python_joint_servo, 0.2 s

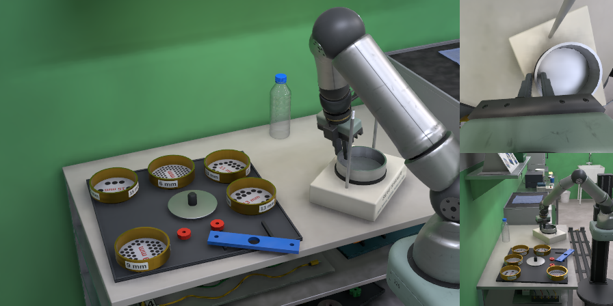R joints 53 44 -46 111 30 33 44, 1 -503 823, -24 -10 -97, -38 92 0, 18. Torso joints 466. Camera 820 860 1761, -30 -81 -51, -93 36 -2
arm.servo_j([0.920, 0.761, -0.807, 1.937, 0.520, 0.582, 0.774])
arm.gripper.move(0.018)
torso.move(0.466)

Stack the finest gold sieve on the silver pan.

arm.servo_j([0.894, 0.734, -0.841, 1.930, 0.494, 0.621, 0.790])
